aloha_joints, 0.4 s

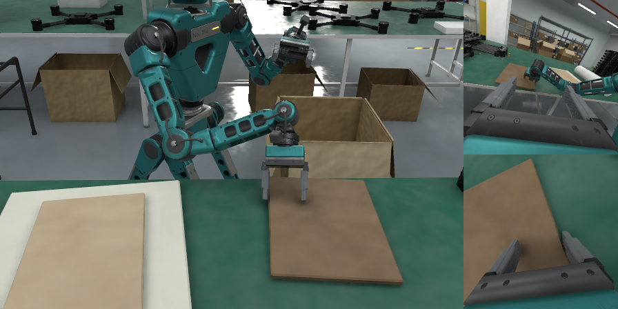R joints 36 19 -30 91 -7 -109 -94, 543 -296 27, 32 -55 -77, -92 -37 -11, 84. L joints 7 33 0 140 -92 56 -18, 361 84 244, 38 -92 -7, -91 -39 13, 94. Torso joints 141. Camera 886 -1087 635, -46 73 -50, 84 54 1
[0.120, 0.581, -0.004, 2.441, -1.597, 0.983, -0.317, 1.00, 0.636, 0.334, -0.523, 1.592, -0.125, -1.901, -1.645, 0.89, 0.141]

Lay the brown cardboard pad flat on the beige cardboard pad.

[0.124, 0.581, -0.006, 2.438, -1.598, 0.984, -0.315, 1.00, 0.653, 0.211, -0.610, 1.571, -0.177, -1.990, -1.577, 0.86, 0.140]
